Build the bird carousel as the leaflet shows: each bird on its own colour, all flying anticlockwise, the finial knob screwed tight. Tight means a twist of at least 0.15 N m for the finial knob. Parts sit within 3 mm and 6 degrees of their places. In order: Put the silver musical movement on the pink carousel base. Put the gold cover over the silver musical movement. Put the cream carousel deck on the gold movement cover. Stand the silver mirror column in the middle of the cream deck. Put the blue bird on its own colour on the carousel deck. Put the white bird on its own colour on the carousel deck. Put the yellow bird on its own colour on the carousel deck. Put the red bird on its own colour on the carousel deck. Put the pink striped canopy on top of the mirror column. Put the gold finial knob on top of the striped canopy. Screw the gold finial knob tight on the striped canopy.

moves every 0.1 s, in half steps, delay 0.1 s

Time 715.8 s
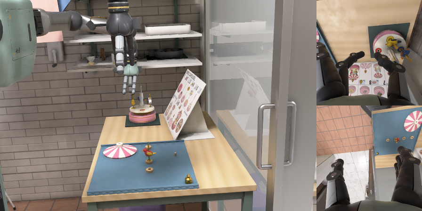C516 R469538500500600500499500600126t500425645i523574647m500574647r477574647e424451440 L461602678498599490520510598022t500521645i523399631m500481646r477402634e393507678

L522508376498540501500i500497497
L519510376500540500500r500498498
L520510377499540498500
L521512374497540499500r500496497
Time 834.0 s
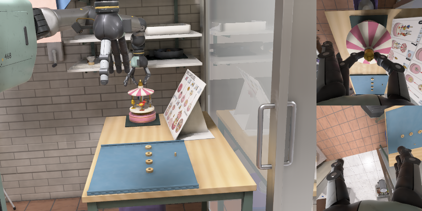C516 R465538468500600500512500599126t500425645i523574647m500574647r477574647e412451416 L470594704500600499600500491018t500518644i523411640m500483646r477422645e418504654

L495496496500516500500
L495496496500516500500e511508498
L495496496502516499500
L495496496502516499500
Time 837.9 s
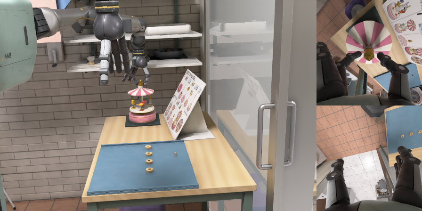C516 R465538468500600500512500599126t500425645i523574647m500574647r477574647e412451416 L470594704499600499581500442037t500528645i523400631m500474646r477398629e418504654

L496494498
hold
hold
hold
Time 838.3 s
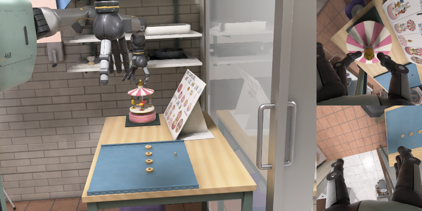C516 R465538468500600500512500599126t500425645i523574647m500574647r477574647e412451416 L470593704499600499581500442036t500528645i523398629m500474646r477398629e418504654

R496494498 L498492497
R496480498e503482505 L497478495e505488497
R498464497e505466504 L497462495e503470498
R498452497e503456505 L495452496e505458497
R496452498e503458505 L495450496e507460495
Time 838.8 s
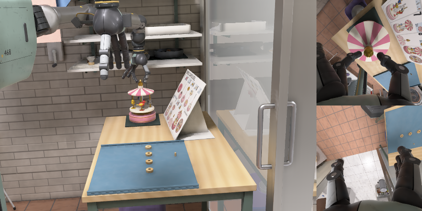C516 R465531468500600500512500599126t500425645i523574647m500574647r477574647e411445416 L470587704500600499581500442036t500528645i523398629m500474646r477398629e418498654

R496458498e503460505 L496454498e508462497
R498472497e507466503 L496470498e508468497
Re508482502
hold
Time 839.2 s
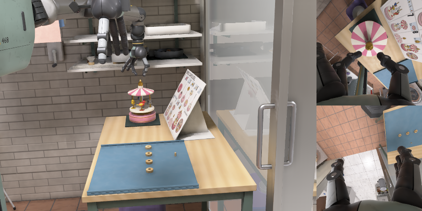C516 R465524468500600500512500599126t500425645i523574647m500574647r477574647e412438415 L470580704500600499581500442036t500528645i523398629m500474646r477398629e418491653

R497500499
hold
hold
L499496481500498500500t500503500m500497500
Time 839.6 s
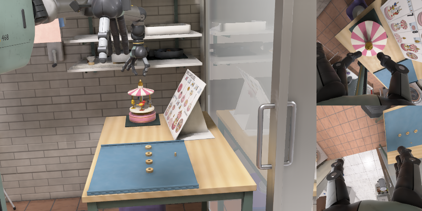C516 R466525468500600500512500599126t500425645i523574647m500574647r477574647e412438416 L470581704499600499581500442036t500528645i523398629m500474646r477398629e418491654

L503496462500494500500t500506500m500493500
L507496442500492500500t500508500m500491500
L511496424499490498500
L518496405499486498500
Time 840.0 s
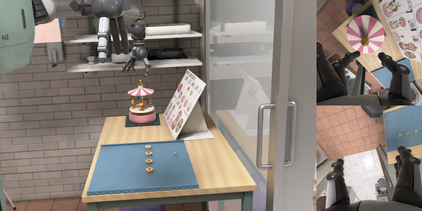C516 R465525468500600500512500599126t500425645i523574647m500574647r477574647e412438415 L472580695499600499584500445048t500534645i523398629m500467646r477398629e410491657

L519496393500484500500
L520498384500482500500
L519498390500484500500
L517498401498486501500
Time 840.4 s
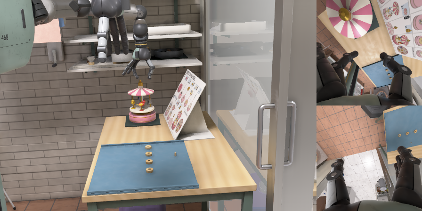C516 R465525468500600500512500599126t500425645i523574647m500574647r477574647e412438416 L476580672500600500590500456053t500536645i523398629m500465646r477398629e406492659

L514496418497488499500
L510496440499490498500
L506498459499494498500
L501498477
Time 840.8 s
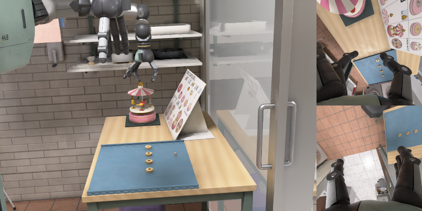C516 R465525468500600500512500599126t500425645i523574647m500574647r477574647e412438416 L480580656500600500593500464053t500536645i523398629m500465646r477398629e408491658

L497498492498498501500
hold
L499496498500500500500
L499496498
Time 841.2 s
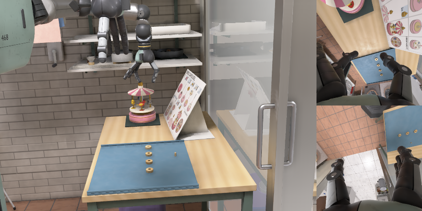C516 R465525468500600500512500599126t500425645i523574647m500574647r477574647e412438416 L480580654500600499594500465053t500536645i523398629m500465646r477398629e409491658

hold
hold
L498498501
hold
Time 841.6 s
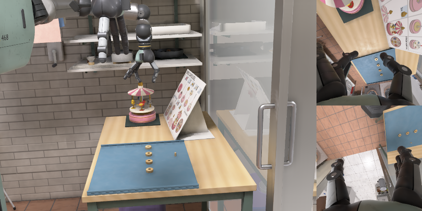C516 R465525468500600500512500599126t500425645i523574647m500574647r477574647e412438416 L480580655500600499594500465053t500536645i523398629m500465646r477398629e409491658

hold
hold
hold
hold
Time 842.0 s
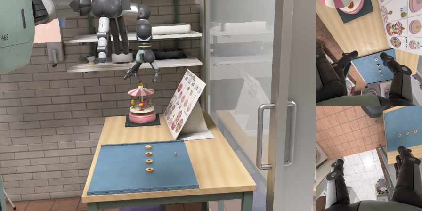C516 R465525468500600500512500599126t500425645i523574647m500574647r477574647e412438416 L480580655500600499594500465053t500536645i523398629m500465646r477398629e409491658

L496496498
hold
hold
hold
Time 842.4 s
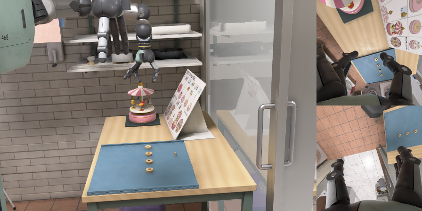C516 R465525468500600500512500599126t500425645i523574647m500574647r477574647e412438416 L480580655500600499594500465053t500536645i523398629m500465646r477398629e409491658

done
